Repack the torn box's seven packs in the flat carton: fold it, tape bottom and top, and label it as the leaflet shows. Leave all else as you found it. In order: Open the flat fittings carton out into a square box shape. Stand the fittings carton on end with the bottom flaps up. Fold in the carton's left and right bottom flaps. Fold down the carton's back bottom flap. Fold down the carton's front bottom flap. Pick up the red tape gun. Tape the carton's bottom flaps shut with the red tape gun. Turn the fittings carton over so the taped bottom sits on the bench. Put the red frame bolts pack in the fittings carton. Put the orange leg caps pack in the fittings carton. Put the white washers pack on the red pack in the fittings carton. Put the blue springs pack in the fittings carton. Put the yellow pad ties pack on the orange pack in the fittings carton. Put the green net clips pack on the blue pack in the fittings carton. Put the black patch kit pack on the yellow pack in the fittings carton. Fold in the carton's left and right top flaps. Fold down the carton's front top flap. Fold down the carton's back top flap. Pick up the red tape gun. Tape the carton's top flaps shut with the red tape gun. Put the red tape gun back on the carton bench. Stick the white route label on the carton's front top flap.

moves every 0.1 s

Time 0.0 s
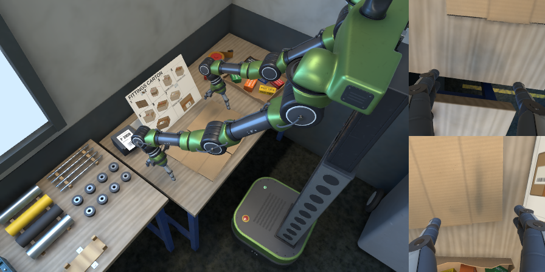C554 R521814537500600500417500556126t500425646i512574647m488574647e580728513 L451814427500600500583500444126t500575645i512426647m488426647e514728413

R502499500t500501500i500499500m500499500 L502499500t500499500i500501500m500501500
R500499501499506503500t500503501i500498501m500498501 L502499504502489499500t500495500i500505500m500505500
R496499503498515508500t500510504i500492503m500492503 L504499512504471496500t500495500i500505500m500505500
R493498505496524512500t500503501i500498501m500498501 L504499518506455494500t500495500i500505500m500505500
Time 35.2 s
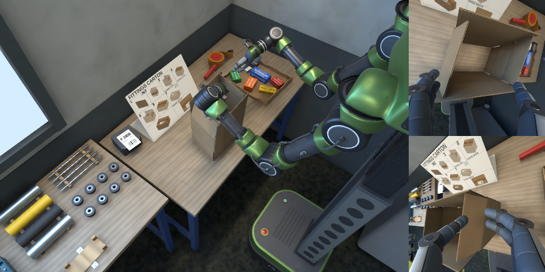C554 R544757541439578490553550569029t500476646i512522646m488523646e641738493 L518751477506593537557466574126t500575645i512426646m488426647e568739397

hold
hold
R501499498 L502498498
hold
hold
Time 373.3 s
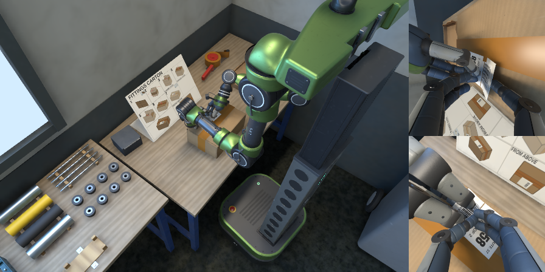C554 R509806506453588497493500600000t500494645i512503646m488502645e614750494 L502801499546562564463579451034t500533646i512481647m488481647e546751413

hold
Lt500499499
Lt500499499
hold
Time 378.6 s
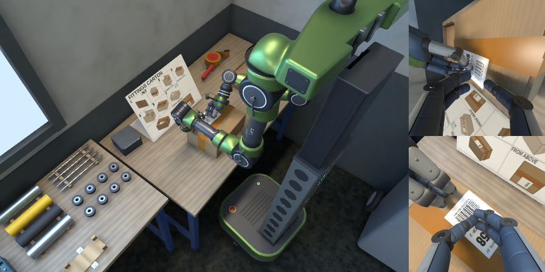C554 R509805506453588497493500600000t500494645i512503646m488503645e614750494 L497800492547561564463579451022t500520645i512481647m488481647e546751413

R491485485 L484480477
R487488480 L483471475
R485494478 L483465474
R487502481 L484459476
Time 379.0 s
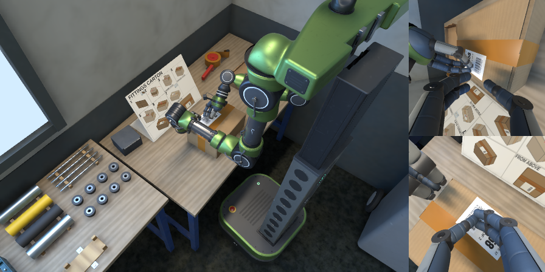C554 R506802501453588497493500600000t500494645i512503646m488503646e613750493 L492794485546561564463579451022t500520645i512481647m488481647e546751413

R490508485 L486458479
R494512491 L490467486
R498513495
R500511498
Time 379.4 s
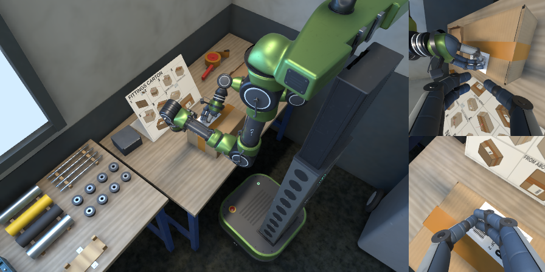C554 R502805497453588497494500600000t500494645i512503646m488503646e611750493 L487782479546562564463579451022t500520645i512481647m488481647e543751414

R501508499
R502506499
R502504499
R502497499
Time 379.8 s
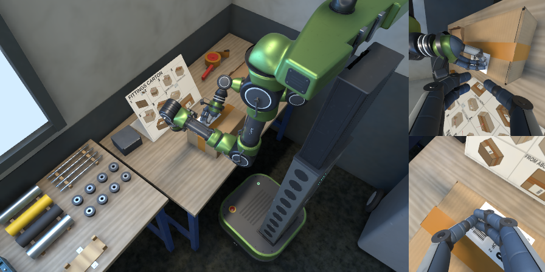C554 R502805497453588497494500600000t500494645i512503646m488502645e610750493 L487781478547561564463579451022t500521645i512481647m488481647e543751414

R503488500
R508472508
R515457518
R524450530
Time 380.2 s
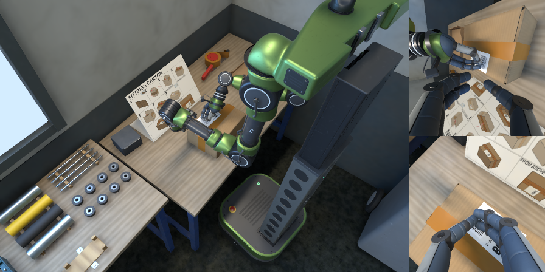C554 R504799499453588497493500600000t500494645i512503646m488503646e612750493 L487781478547561564463579451022t500520645i512481647m488481647e543751414

R530450538
R534453544
R535459545
R527472534
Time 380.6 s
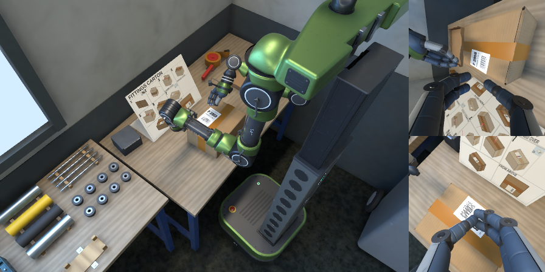C554 R512786509453588497493500600000t500494645i512503646m488503646e615750494 L487781478547561564463579451022t500520645i512481647m488481647e543751414

R517484520
hold
hold
R501499500
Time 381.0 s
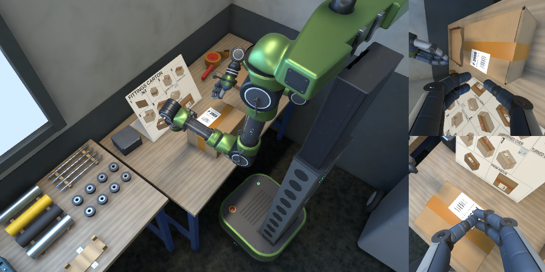C554 R517780516453588497493500600000t500494645i512503646m488503646e616750495 L487781479547561564463579451022t500520645i512481647m488481647e543751414

hold
hold
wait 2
R514506509500503500500t500499500i500502500m500502500 L502499490t500508500i500491500m500491500
R527512518500505500500t500486502i500515502m500516502 L504499480t500517500i500483500m500483500
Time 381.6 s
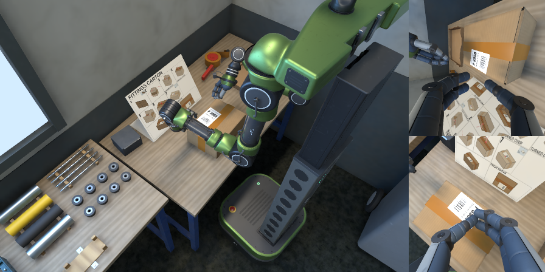C554 R518781518453588497495500600000t500493645i512504646m488504646e616750495 L487781477547561564463579451031t500525646i512477647m488477647e543751414

R539517525500507500500t500473501i500528501m500528501 L505499472t500517500i500482500m500483500
R543519527500508500500t500473500i500531500m500531500 L507499469i500488500
R544520528500508500500t500480499m500522499 L506499469
R544520529500508500500 L506500470
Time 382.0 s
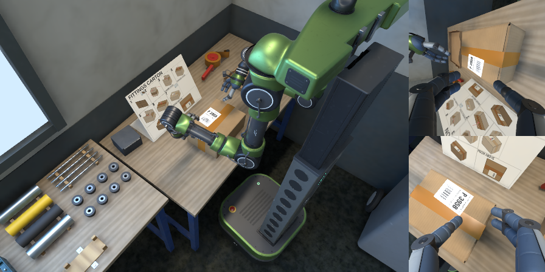C554 R530786525453588500502501600051t500465646i512533647m488533647e624751491 L488781469546561564463579451058t500539646i512463647m488463647e548751411

R544520529501508500500 L505500473
R543520529501508500500 L504500478m500499500
R543520528501508500500 L503500485
R544520528500508500500
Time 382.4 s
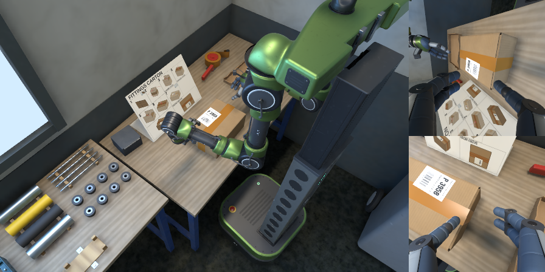C554 R545793536453588505511500599059t500461646i512538647m488538647e629751486 L490781461546561564463579451060t500539646i512462647m488462647e551751411

R544520528500508499500
R542519527500508499500
R530514519
R517507511
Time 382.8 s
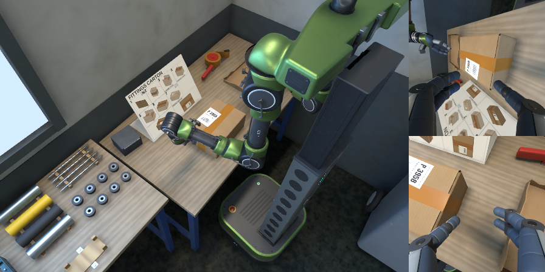C554 R556799543454588508518501598060t500461646i512538647m488538647e630751483 L490781461547561564463579451060t500539646i512462647m488462647e551751410

hold
hold
hold
R501500499
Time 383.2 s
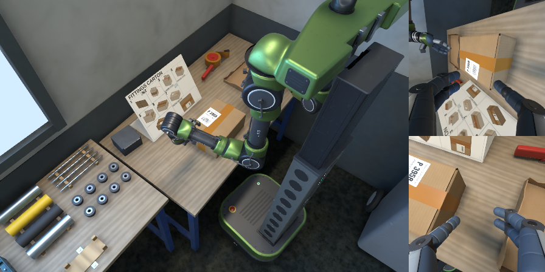C554 R557799544454588509519500598060t500461646i512538647m488538647e630751482 L490781461547561564463579451060t500539646i512462647m488462647e551751410

hold
hold
hold
hold
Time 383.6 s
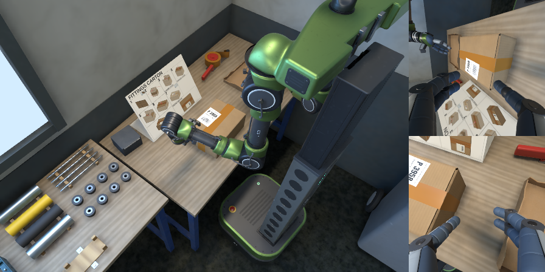C554 R557799544454588509519500598060t500461646i512538647m488538647e630751482 L490781461547561564463579451060t500539646i512462647m488462647e551751410

done
